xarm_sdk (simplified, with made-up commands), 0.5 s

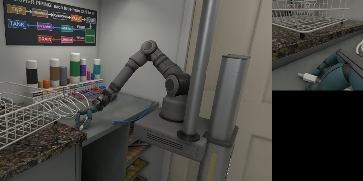R 408 256 11, -37 60 -71, 85 53 0, 11, tips 14 23 104, 13 56 105, 5 37 63. Base. Camera -251 924 447, 48 -84 -26, -85 -52 9
arm.set_servo_cartesian([407.8, 256.4, 10.9, 179.8, -44.6, 122.1])
arm.set_gripper_position(113)
arm.move_thumb(13.5, 23.0, 104.3)
arm.move_index(13.0, 55.7, 105.2)
arm.move_middle(5.3, 36.9, 62.5)
base.move(0.0, 0.0, 0.0)

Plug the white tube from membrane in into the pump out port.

arm.set_servo_cartesian([407.7, 257.2, 10.6, 180.0, -44.6, 122.1])
arm.set_gripper_position(0)
arm.move_thumb(12.8, 31.2, 104.6)
arm.move_index(13.0, 48.7, 105.6)
